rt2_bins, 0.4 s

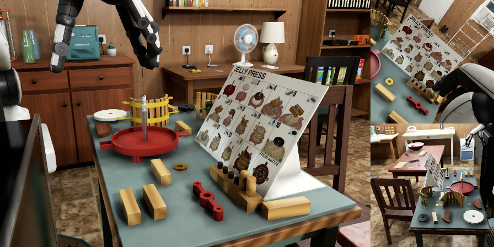R 274 -455 347, 0 0 -100, 100 0 0, 136, tips 21 -15 175, 30 148 177, 6 149 178, -18 150 173, -40 147 146. Base. Camera 142 -1034 414, 44 84 -31, 89 -46 0

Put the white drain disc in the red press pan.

0 128 128 128 128 128 128 33 128 128 128 123 128 128 129 77 111 129 81 121 130 103 135 128 128 128
